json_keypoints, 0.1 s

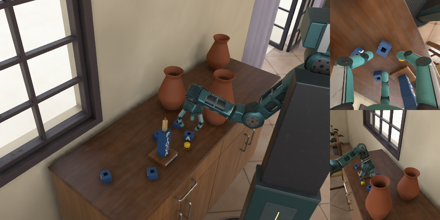R 176 435 106, 1 5 -100, -100 1 -1, 65, tips 0 -41 153, 35 20 152, -36 21 153. Base. Camera -996 283 1094, 77 19 -61, 27 -96 5
{"arm": {"points": [174.6, 429.4, 226.0, 218.1, 434.8, 106.4, 133.0, 435.6, 105.8], "thumb": [0.0, -41.1, 152.5], "index": [34.7, 20.1, 152.3], "middle": [-35.8, 20.7, 152.6]}, "base": [0.0, 0.0, 0.000]}

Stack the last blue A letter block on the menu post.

{"arm": {"points": [195.2, 434.3, 203.1, 237.7, 434.3, 83.1, 152.8, 437.0, 83.1], "thumb": [0.0, -41.3, 152.5], "index": [35.3, 19.9, 152.3], "middle": [-35.8, 21.0, 152.7]}, "base": [-0.2, 0.0, 0.000]}
